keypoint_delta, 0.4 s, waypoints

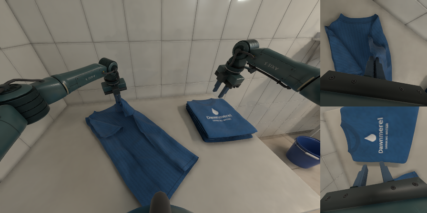R 288 278 501, -8 97 24, 30 25 -92, 34. L -240 352 558, -8 96 26, 89 -5 45, 3. Base. Head 0 36. Camera 1302, 0 59 81, 100 0 0

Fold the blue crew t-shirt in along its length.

R500500500 L482514486509506480498504482 B500500500 E501500
